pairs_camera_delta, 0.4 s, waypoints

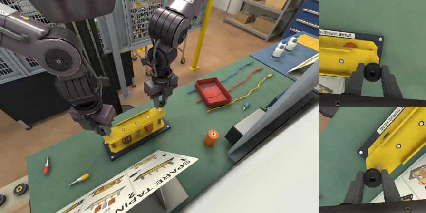R -189 80 494, -2 63 78, 99 15 -9, 27. L 3 -13 577, -3 63 77, 82 -43 38, 27. Base. Camera 581, 3 -63 -78

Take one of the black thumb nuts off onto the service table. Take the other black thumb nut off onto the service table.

R: position x=-88 y=-4 z=+14 rotation rx=-0.9 ry=+24.0 rz=+29.7 grip=-12 | L: position x=+7 y=-51 z=+55 rotation rx=-1.1 ry=+24.0 rz=+29.6 grip=-12 | base forward=+0 left=+0 turn_left=+0.0
